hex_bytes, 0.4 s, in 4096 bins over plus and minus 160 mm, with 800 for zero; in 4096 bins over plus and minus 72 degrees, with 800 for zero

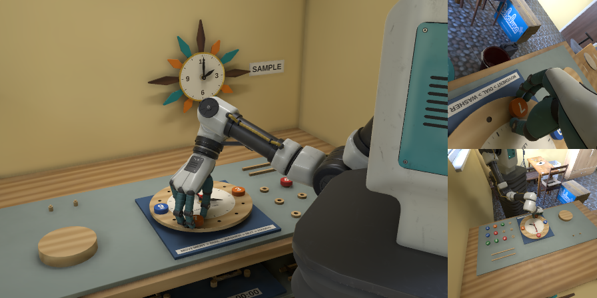R -62 533 934, 0 100 0, -58 0 -82, 36, tips 15 22 124, 24 72 125, 7 73 125, -10 40 60, -22 40 54. Base. Camera 590, 0 37 93, 100 0 0

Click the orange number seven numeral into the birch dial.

7FF7FF7528008008009AF7FE7F27FF8008008008008008008017FD8117FF7F5835800800800
